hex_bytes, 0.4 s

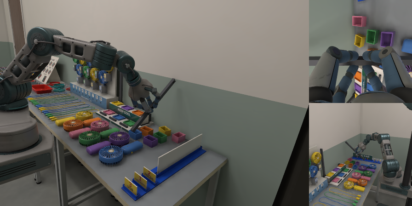R 2 276 826, 43 79 44, -89 44 10, 20, tips 0 -19 156, 20 0 156, 0 20 156, -20 0 156. Base. Camera 464, 2 30 95, 100 -7 0

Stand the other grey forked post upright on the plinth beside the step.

273881947C0C3E87F0F6E800800800800800800800800800800800800800800800
